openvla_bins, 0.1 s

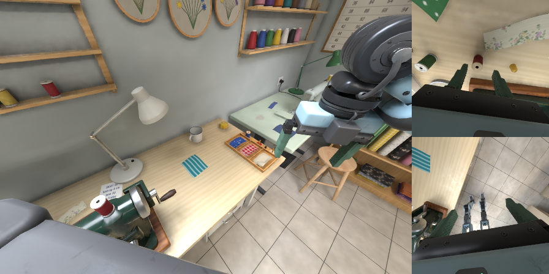R 230 44 315, 0 76 65, 97 15 -17, 110. L -621 360 457, 14 88 46, 84 -35 42, 56. Base. Camera 650, 0 -76 -65

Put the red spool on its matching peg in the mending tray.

128 128 128 128 128 128 255 128 128 128 128 128 128 130 128 128 128
